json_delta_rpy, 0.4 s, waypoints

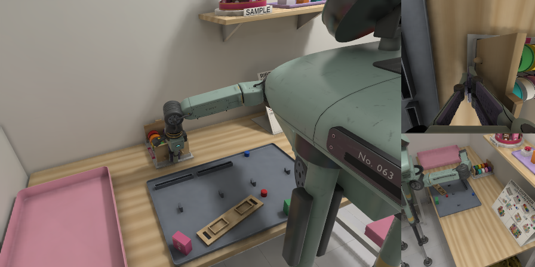R 738 267 35, 27 3 -96, 96 9 27, 0. Base. Camera -148 392 668, 83 -23 -51, -30 -95 -7

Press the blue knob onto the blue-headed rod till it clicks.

{"arm": {"position": {"x": -19.5, "y": -13.6, "z": 79.0}, "rotation": {"roll": -0.9, "pitch": 0.5, "yaw": -3.8}, "grip": 0.32}, "base": {"forward": -0.2, "left": 0.0, "turn_left": 0.0}}
